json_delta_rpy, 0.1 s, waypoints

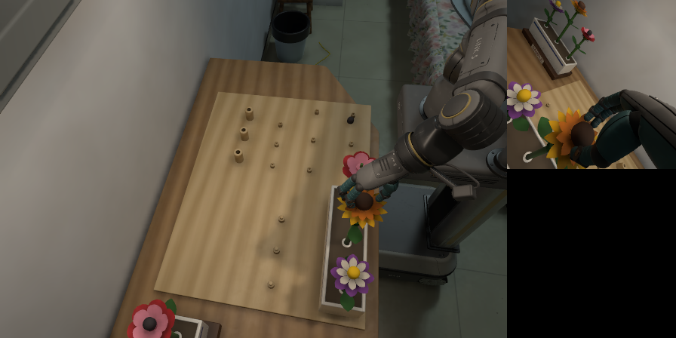R 314 423 302, 2 -1 -100, 97 25 1, 38, tips 12 14 104, 20 64 105, 5 64 106. Base. Camera 415 735 878, 16 -51 -85, -98 -18 -7

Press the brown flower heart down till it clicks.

{"arm": {"position": {"x": 0.2, "y": 0.4, "z": 6.4}, "grip": 0.48, "thumb": {"thumb_x": -0.3, "thumb_y": -0.9, "thumb_z": 0.0}, "index": {"index_x": 0.0, "index_y": 0.3, "index_z": 0.0}, "middle": {"middle_x": 0.0, "middle_y": 0.3, "middle_z": 0.0}}, "base": {"forward": 0.0, "left": 0.2, "turn_left": 0.0}}
